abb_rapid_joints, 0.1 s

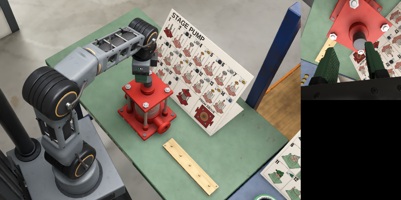R joints -24 -4 115 0 69 57, 374 142 303, 0 1 -100, 55 84 1, 45. Torso joints 498. Base. Camera 45 -479 1254, 27 46 -85, 88 -48 2
MoveAbsJ [-24.1,-3.9,114.5,0.5,69.0,57.2], vmax, fine, tool0;
g_MoveTo 45.5;
Set_torso [497.7];
Set_base [0.0,0.0,0.0];

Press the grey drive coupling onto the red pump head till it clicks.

MoveAbsJ [-24.8,-8.7,115.3,0.5,73.3,58.1], vmax, fine, tool0;
